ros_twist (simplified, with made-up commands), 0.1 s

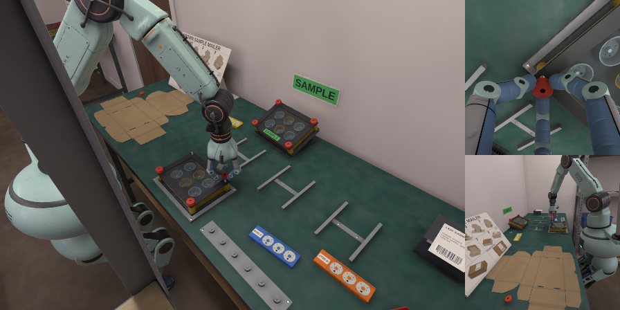R 297 -352 88, 0 -1 -100, -31 95 -1, 20, tips 0 -17 146, 15 9 146, -17 10 146. Base. Camera -68 -844 694, 48 59 -65, 75 -66 -4

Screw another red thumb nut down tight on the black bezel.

twist: {linear: {x: -0.002, y: -0.006, z: -0.023}, angular: {x: 0.00, y: 0.00, z: 0.00}}
gripper: {position: 0.005}
thumb: {thumb_x: 0.000, thumb_y: 0.000, thumb_z: 0.000}
index: {index_x: 0.000, index_y: 0.000, index_z: 0.000}
middle: {middle_x: 0.000, middle_y: 0.000, middle_z: 0.000}
cmd_vel: {linear: {x: 0.000, y: 0.000}, angular: {z: 0.00}}
